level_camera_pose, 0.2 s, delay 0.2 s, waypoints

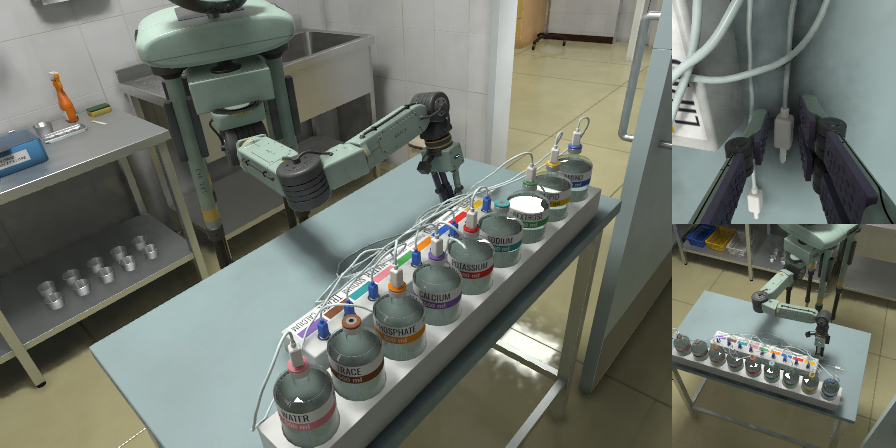R 223 641 1078, 21 97 -11, -67 23 71, 24. Base. Camera 666, -6 53 84, 99 12 0
R556660519521597489433523571024 B500500500

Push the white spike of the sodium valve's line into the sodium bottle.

R556661519514599497432511573025
